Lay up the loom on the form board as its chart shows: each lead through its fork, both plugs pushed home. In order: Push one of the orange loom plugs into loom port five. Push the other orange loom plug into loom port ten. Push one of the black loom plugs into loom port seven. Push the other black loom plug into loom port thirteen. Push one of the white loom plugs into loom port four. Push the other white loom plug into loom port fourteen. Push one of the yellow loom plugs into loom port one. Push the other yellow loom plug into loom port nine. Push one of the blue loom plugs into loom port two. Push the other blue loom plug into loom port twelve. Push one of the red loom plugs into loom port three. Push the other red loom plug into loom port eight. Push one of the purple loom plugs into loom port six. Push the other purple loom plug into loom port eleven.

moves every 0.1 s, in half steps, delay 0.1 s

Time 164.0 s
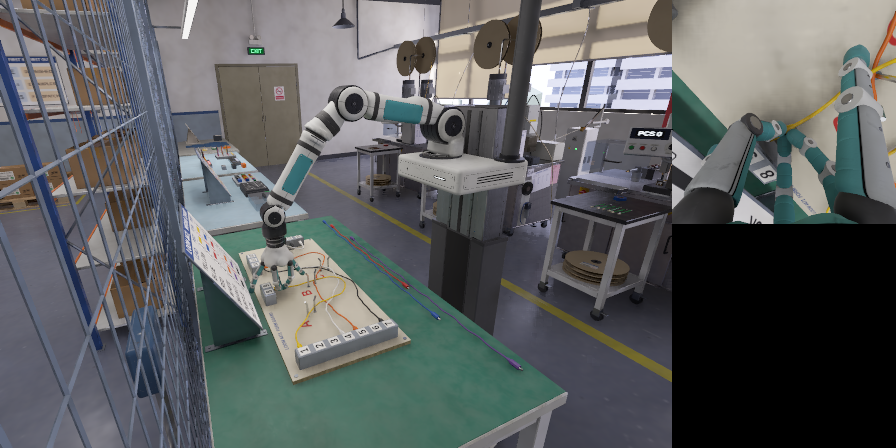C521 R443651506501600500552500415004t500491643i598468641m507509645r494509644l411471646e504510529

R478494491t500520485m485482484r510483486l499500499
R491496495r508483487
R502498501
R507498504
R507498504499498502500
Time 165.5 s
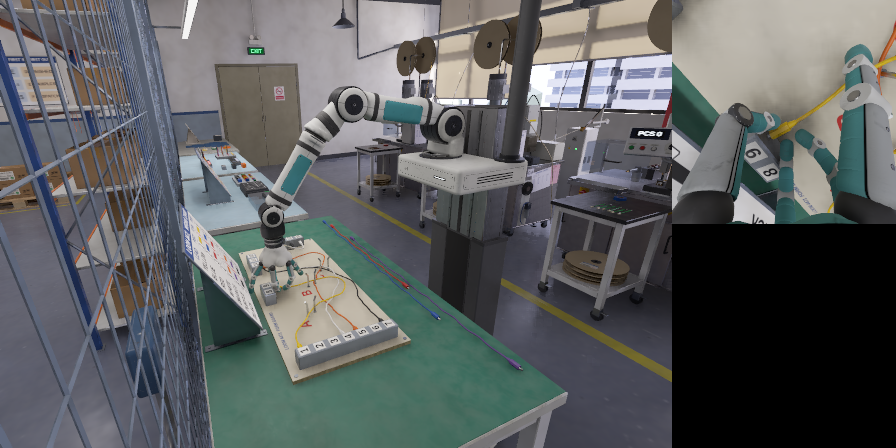C521 R442650506500600500553500415025t500480644i598468641m515516646r492518644l415472646e504510529

Rr487505504
Rr488501503
Rr489497502
Rr492493500
Rr494491498
R499498502r496489497
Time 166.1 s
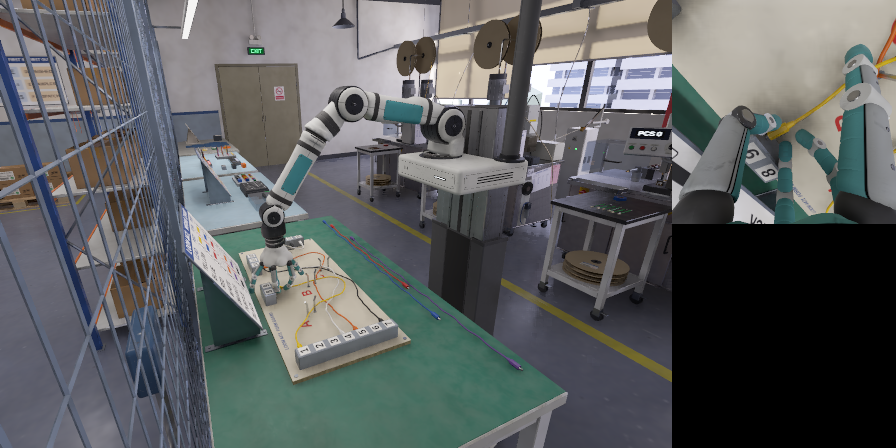C521 R442650506500600500553500415027t500481645i598468641m515517646r488519647l415472646e504510529

R503498505r497489496
R503500505r499492496
R501504504r501498498
R501504503500502500500r502506500
Rr503514504
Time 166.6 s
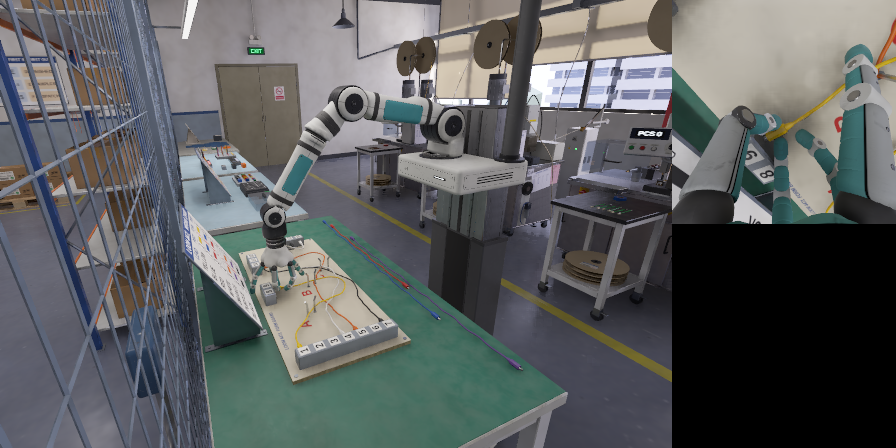C521 R443651506500600500553500415021t500481645i598468641m515517646r489509641l415472646e504510529

Rr501519506
Rt500499501m499500501r500506504
Rt500498501m499501500r498496501
Rt500497502m499501501r498491500
R501496503m499501500r499493500
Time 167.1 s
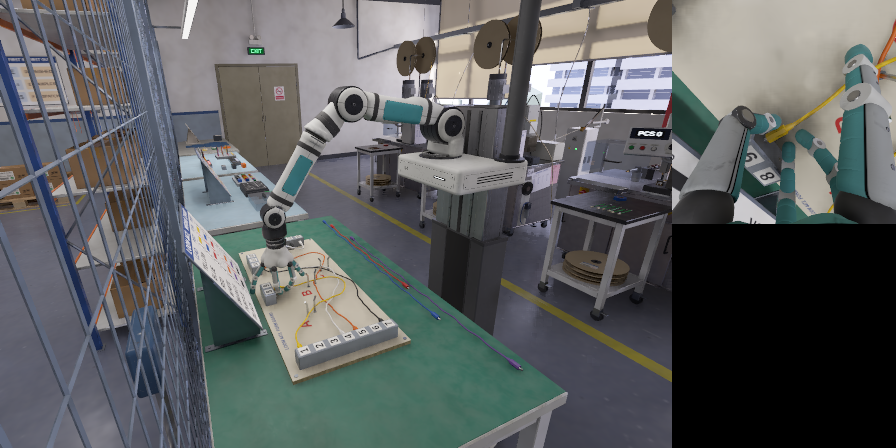C521 R443651506500600500552500415028t500480645i598468641m514517646r490522647l415472646e504510529

R501496504
hold
hold
hold
Rt500510500m496494500r503496500
hold
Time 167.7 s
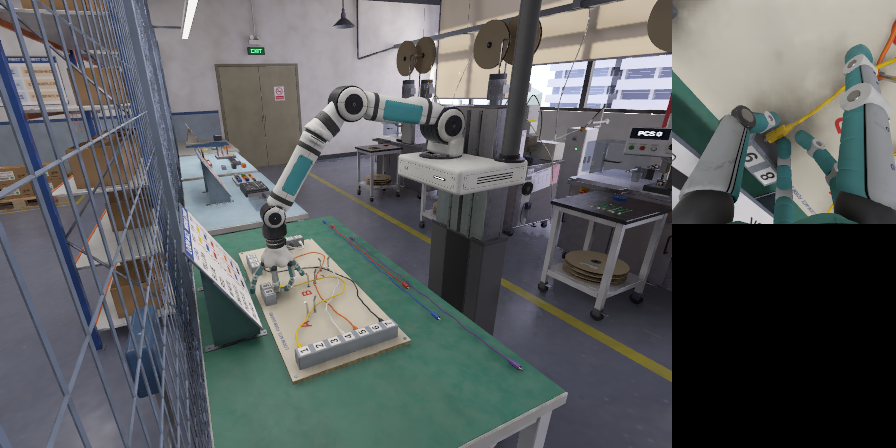C521 R443651506500600500552500415026t500478647i598468641m513518646r489515647l415472646e504510529

Rm496494500
Rm497497500
Rt500504499
Rt500505498r500498499
Rt500505497r501497498
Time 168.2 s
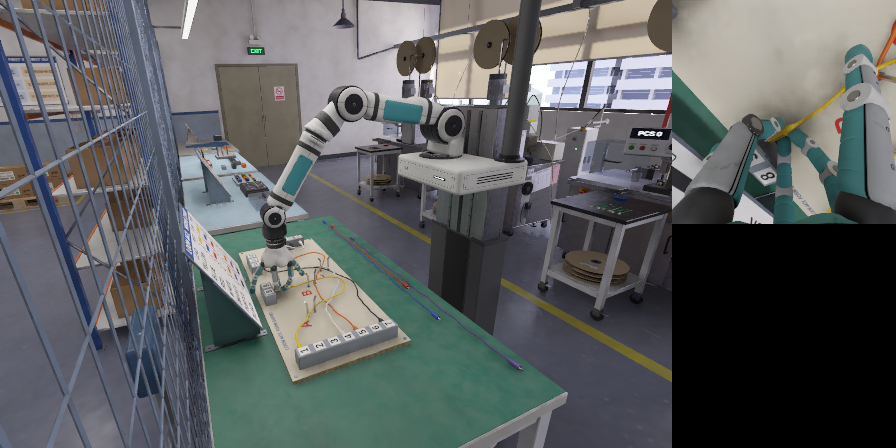C521 R443651506500600500552500415012t500487647i598468641m509512647r492512647l415472646e504510529

Rm500499500r501496498
Rt500505496m500498499r501495497
Rt500504496m500497499
Rr502494497
hold
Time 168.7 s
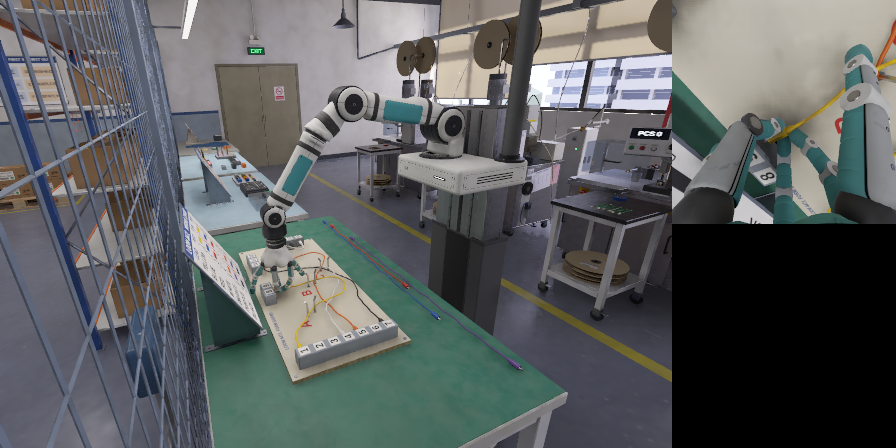C521 R443651506500600500552500415011t500488646i598468641m508512647r491512646l415472646e504510529

Rt500502499i514495488m498497498r502498499l472492483
R500498500500502500500t500512493i510496492m493491493r506491494l476493486
Rt500520487i504499497m488485488r511485488l486496492
R496496499t500525482i494502505m487482486r514481485l498499499
Rt500525481i494502505m487481484r514481483l502501501
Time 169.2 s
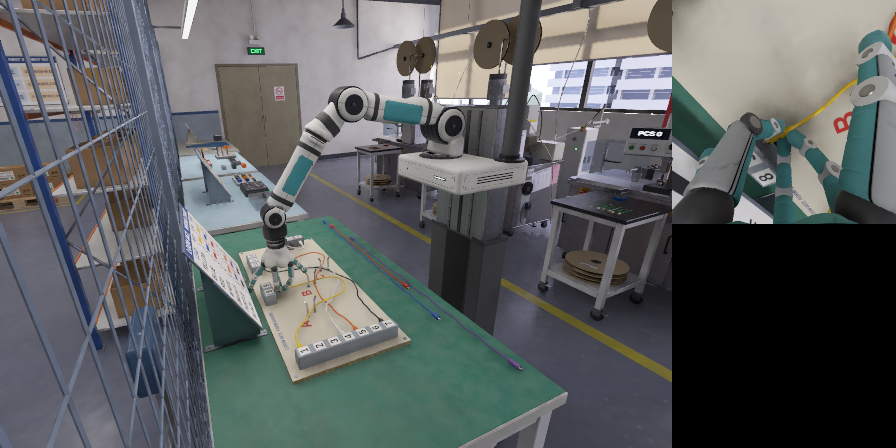C521 R443651506500600500551500414008t500489645i607465635m506510645r492510645l404469641e504510529

R494496498i494502504r514481484l504501502
R492496498i495502503
R480492492i495501503l504501502
R467490485i494502504l504501502
R471492487
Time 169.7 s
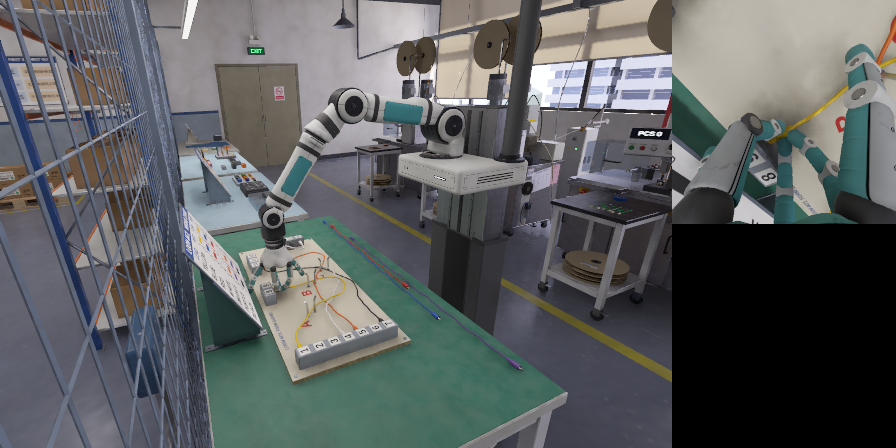C521 R442651506501600501551500414007t500490644i598468640m507509645r494511645l408470643e504511529

R480492490
R493494496
R502496501t500520485m484483485r507483488
R502498501t500518488i501500499m486485488r506486490l498500499
hold
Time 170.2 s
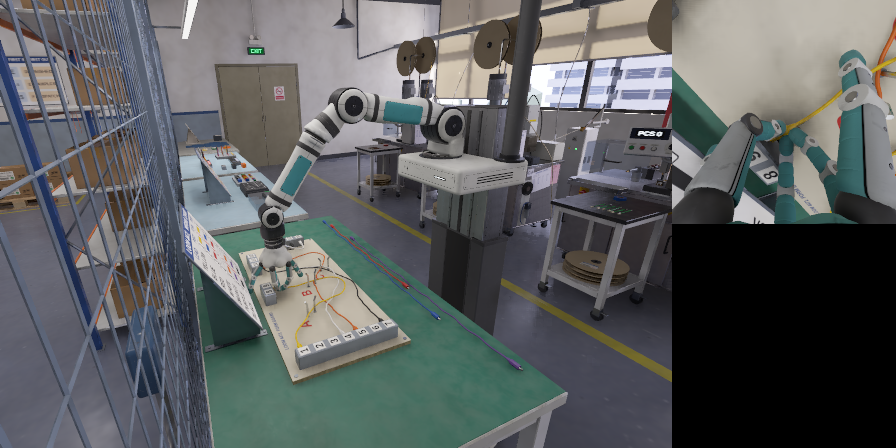C521 R442651506501600500551500414006t500490644i594470644m509509646r497510644l411471645e504511529

Rm487486488l497499498
hold
Rt500503496i499500500m500500498r498502499l497499499
Rt500490498m504506500r496506500
Rm505506500r496506500
Rt500489499m505506500r496506500
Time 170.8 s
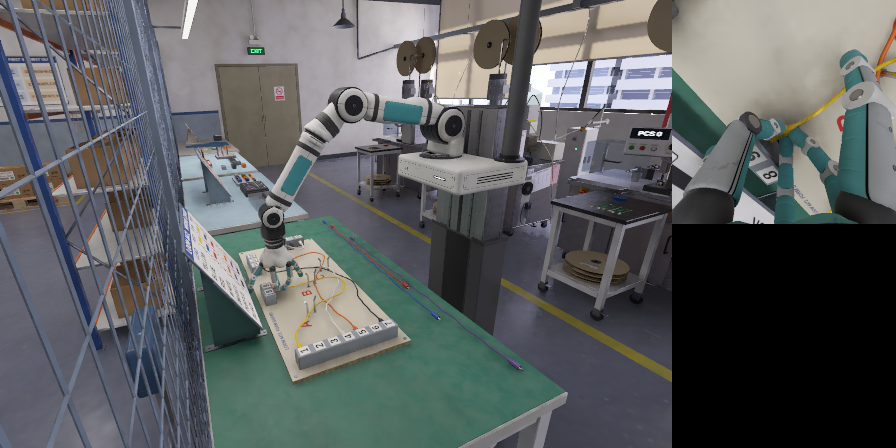C521 R442651506500600500551500414011t500488643i593470643m510511645r495512644l409470645e504511529

Rt500494501m505506500r496506500
Rt500500502m503503500r495505499l497500498
Rt500503502m501502500r494504499
Rr492504500
Rm499500500r490504502
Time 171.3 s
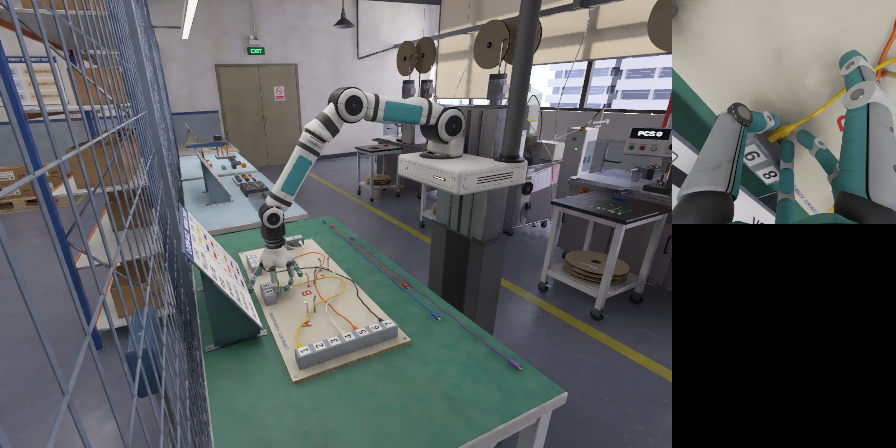C521 R442651506500600500552500414026t500479644i593470643m516518645r492518641l409470644e504510529

Rt500501500r488504505
Rr490500504
Rr492497503
Rr494494502
R498498499r495493501
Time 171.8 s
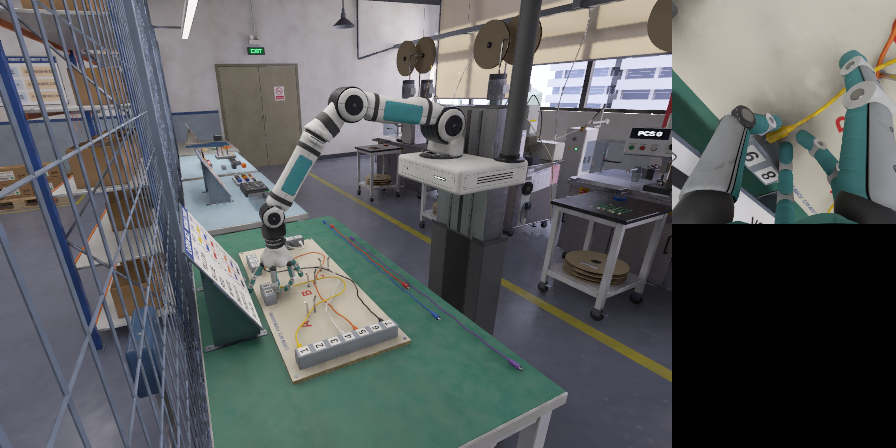C521 R442651506500600500552500415026t500482644i593470643m515518645r489519643l408470644e504510529

R510498507500498500500r496493501
R521498513500494500500r497495500
R519498512500494500500r501500500
Rt500498501m499500501r503503501
R503500503t500497502r503503502
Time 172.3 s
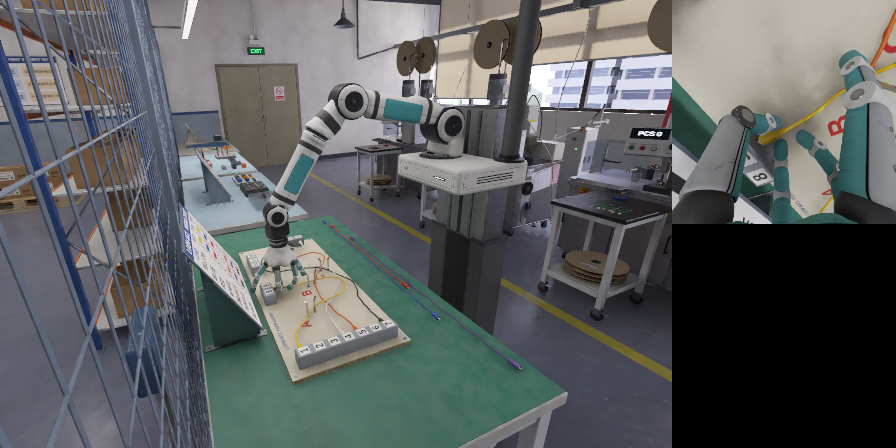C521 R445651507500600500555500417024t500482644i593470643m515518645r486513644l407470643e504508529

Rr502501502
Rt500498501
Rm499500500
Rt500508501m495494500r504494500
Rt500510501r504494500
Rt500510501r504494500
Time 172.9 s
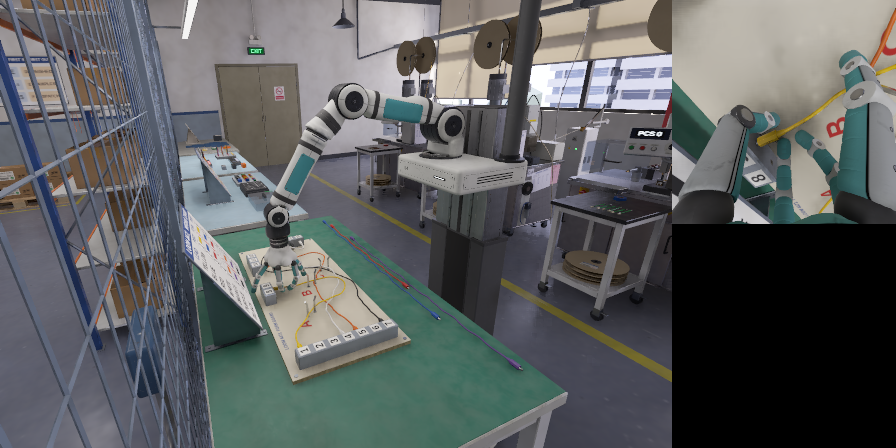C521 R445651507500600500555500417024t500480646i593470643m513517647r490514646l407470643e504508529

Rt500508499m497497500r504494499
Rr503496500
Rt500507498r504494499
Rt500509497r504494499
Rt500511496r504492498
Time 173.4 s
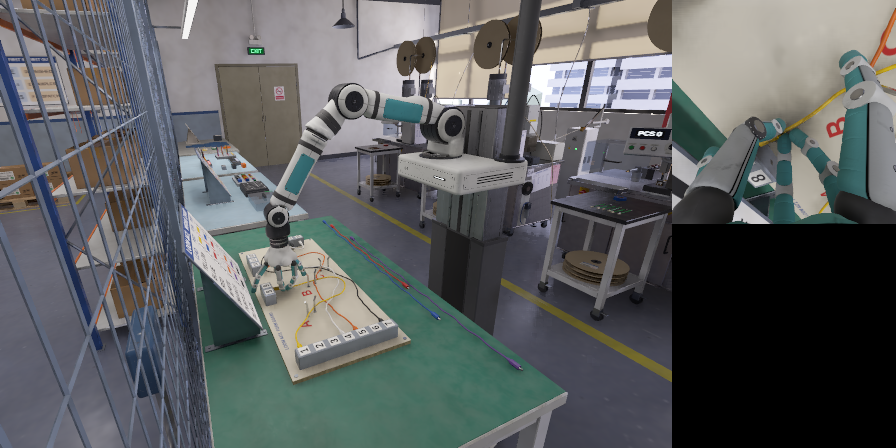C521 R445651507500600500555500417008t500490647i593470643m509512647r494509648l407470643e504508529

Rt500511494r505490495
Rt500511493r505488493
Rt500510492r502491495
hold
hold
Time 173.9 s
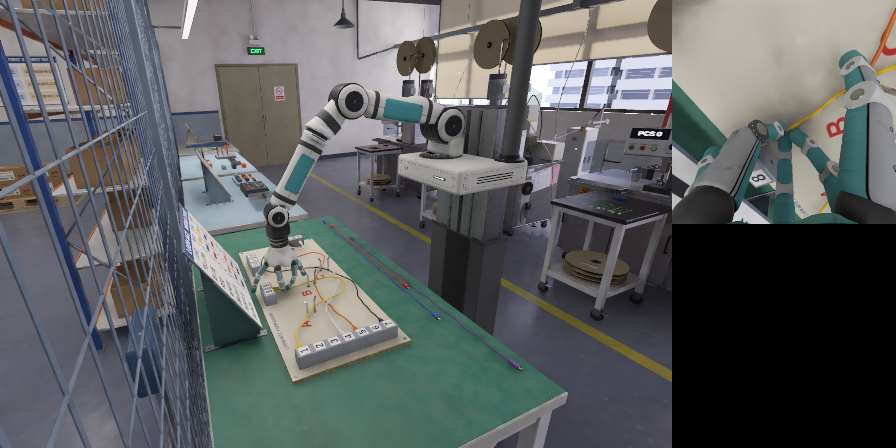C521 R445651507500600500555500417006t500493647i593470643m509512647r495509649l407470643e504508529

R500498500
R497498497
R493496496
R485496493
R480494492
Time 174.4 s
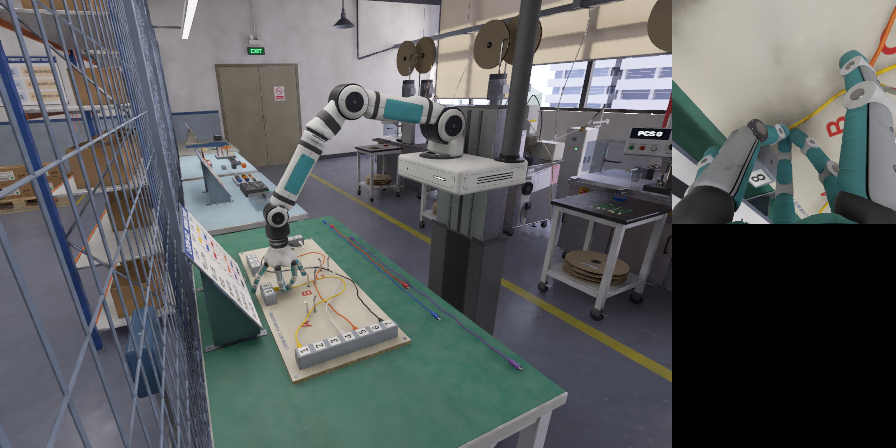C521 R445651507501600500555500417004t500497643i593470643m509512647r494510649l407470643e504508529

R476492490t500494504r500495497
R474492490t500489507r497494497
R472492489t500486508r494493497
Rt500483508r494490496
R485498495t500486506r496489495
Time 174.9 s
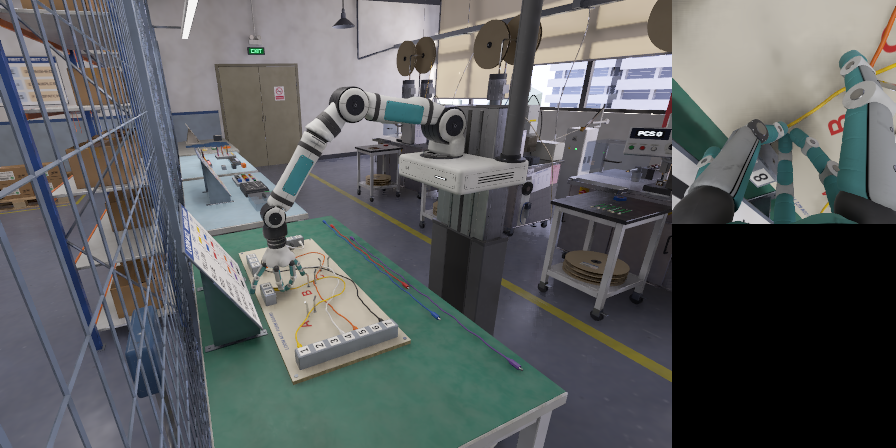C521 R443651506501600500555500416007t500491648i593470643m509512647r494509648l407470643e504511529

R508502507t500498501r498490496
R519500512t500509496r498491498
R517500512t500512494r501493499
R510500509t500519490r507497499
Rt500523486r513500498
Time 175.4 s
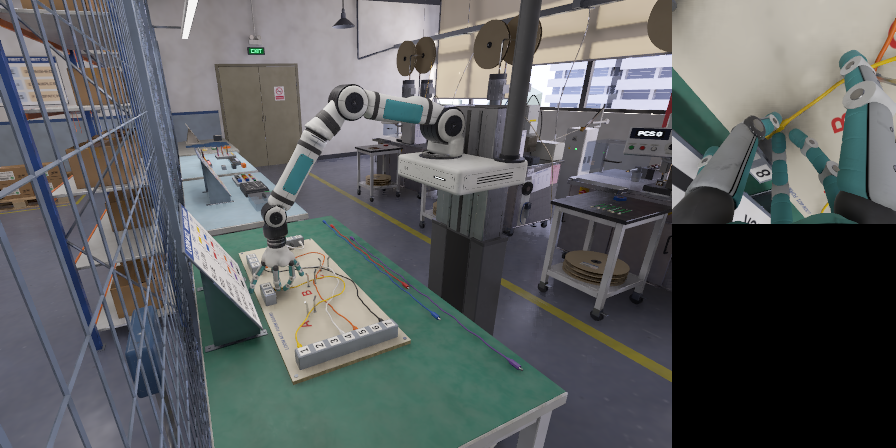C521 R444651506500600500555500417013t500483651i593470643m508512647r489503647l408470643e504508529

Rt500525483r514500497
Rr513501496
Rt500503498r503499497
R502500501t500492506r499497498
Rt500489508r498495498
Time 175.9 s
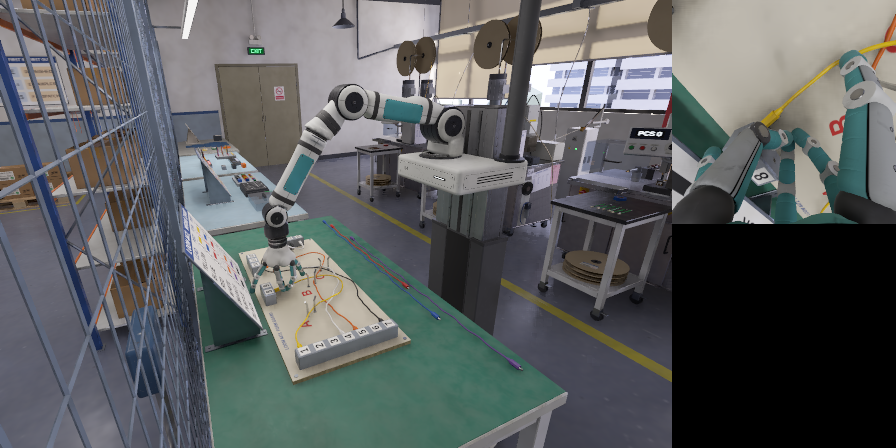C521 R444651507500600500555500417006t500504639i593470643m511513648r498512649l407470643e504508529

Rt500491506r499496498
R499498502
Rt500498501
hold
Rt500490500m504506500r496506501
